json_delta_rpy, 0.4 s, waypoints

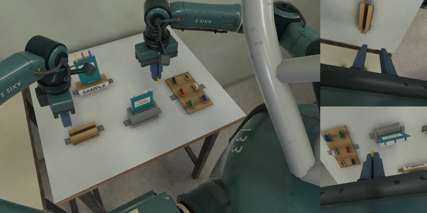R 491 -6 983, -1 1 -100, 1 100 1, 4. L 461 281 982, 1 14 -99, -100 1 0, 30. Base. Camera 53 215 1492, 52 -28 -81, -46 -89 2

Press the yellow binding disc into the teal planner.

{"right": {"position": {"x": -10.9, "y": 75.7, "z": -8.5}, "rotation": {"roll": 0.5, "pitch": -0.8, "yaw": -0.4}, "grip": 0.00}, "left": {"position": {"x": -3.7, "y": 45.7, "z": 2.2}, "rotation": {"roll": -2.1, "pitch": -0.1, "yaw": 0.4}}, "base": {"forward": -0.4, "left": -0.2, "turn_left": 0.0}}
